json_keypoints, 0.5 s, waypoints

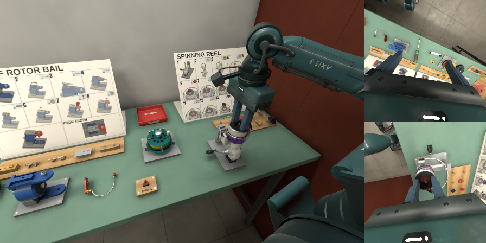R 329 -353 170, 0 -1 -100, 99 -15 0, 30. L 379 365 354, 0 0 -100, 0 100 0, 110. Base. Head -29 38. Camera 105 -42 444, 69 -38 -62, -48 -88 0
{"right": {"points": [329.5, -351.8, 289.6, 304.5, -348.7, 169.6, 354.2, -356.4, 169.6]}, "left": {"points": [378.6, 365.4, 474.3, 378.6, 430.4, 354.3, 378.7, 300.4, 354.3]}, "base": [0.0, 0.0, 0.000], "head": [-0.504, 0.667]}

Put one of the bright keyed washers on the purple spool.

{"right": {"points": [335.7, -363.7, 308.9, 310.2, -359.5, 188.9, 360.8, -369.4, 188.9]}}
